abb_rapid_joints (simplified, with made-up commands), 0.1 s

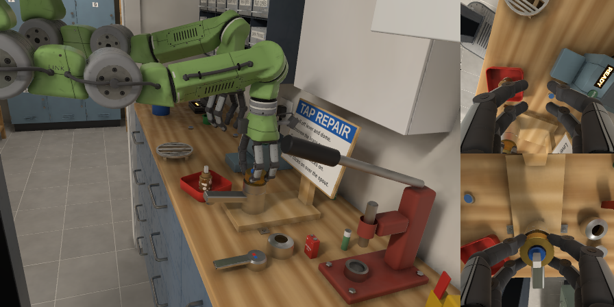R joints -11 11 59 32 135 126 -134, 583 -97 116, 0 0 -100, 19 -98 0, 27, tips 19 -21 145, 18 21 145, -18 21 145, -18 -22 145. L joints -10 -3 81 30 128 136 -9, 541 122 166, 0 0 -100, 84 54 0, 27, tips 18 21 147, 18 -21 147, -18 -22 147, -18 22 147. Torso joints 847. Base. Camera 379 -820 477, 17 91 -39, 98 -16 6
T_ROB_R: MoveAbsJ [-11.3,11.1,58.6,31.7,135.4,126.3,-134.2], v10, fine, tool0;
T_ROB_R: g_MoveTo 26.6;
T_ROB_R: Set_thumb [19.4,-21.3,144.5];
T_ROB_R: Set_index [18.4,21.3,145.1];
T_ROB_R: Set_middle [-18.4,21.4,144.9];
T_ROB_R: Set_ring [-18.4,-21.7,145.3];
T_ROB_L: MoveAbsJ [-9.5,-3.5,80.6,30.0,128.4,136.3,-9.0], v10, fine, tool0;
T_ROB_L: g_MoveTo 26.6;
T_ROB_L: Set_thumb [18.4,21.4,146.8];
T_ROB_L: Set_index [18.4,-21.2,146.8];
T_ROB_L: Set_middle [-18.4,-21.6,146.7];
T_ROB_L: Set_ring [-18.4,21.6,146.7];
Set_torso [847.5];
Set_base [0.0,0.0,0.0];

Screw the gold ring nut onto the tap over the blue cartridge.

T_ROB_R: MoveAbsJ [-11.5,12.1,54.8,36.2,133.6,129.1,-108.1], v200, fine, tool0;
T_ROB_R: g_MoveTo 11.7;
T_ROB_R: Set_thumb [18.4,7.2,131.0];
T_ROB_R: Set_index [18.4,-20.2,120.6];
T_ROB_R: Set_middle [-18.4,-20.1,120.9];
T_ROB_R: Set_ring [-18.4,21.8,119.3];
T_ROB_L: MoveAbsJ [-9.5,-3.6,80.6,30.1,128.5,136.3,-9.0], v10, fine, tool0;
T_ROB_L: g_MoveTo 27.3;
T_ROB_L: Set_thumb [18.4,21.7,146.1];
T_ROB_L: Set_index [18.4,-21.3,146.8];
T_ROB_L: Set_middle [-18.4,-21.1,146.0];
T_ROB_L: Set_ring [-18.4,21.0,146.0];
Set_base [0.0,0.2,0.0];
